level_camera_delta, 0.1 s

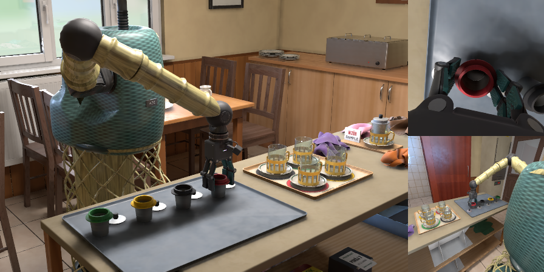R 44 617 1534, -1 100 0, -78 -1 -63, 72. Base. Camera 669, 0 29 96, 100 1 0

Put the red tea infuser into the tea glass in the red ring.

R506489502500500500497 B500500500
